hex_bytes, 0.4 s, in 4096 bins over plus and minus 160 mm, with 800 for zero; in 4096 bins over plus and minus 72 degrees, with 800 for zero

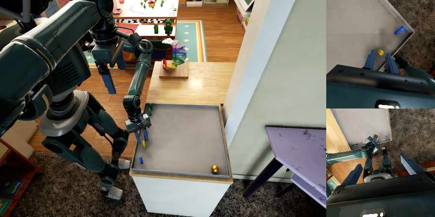R -157 332 443, 0 100 0, -10 0 -100, 110. L -131 738 474, 14 93 -33, -91 -1 -41, 28. Base. Camera 801, -3 74 68, 100 4 0

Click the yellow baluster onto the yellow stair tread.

8008008008008008000007FF80687E806809803C4A800800800
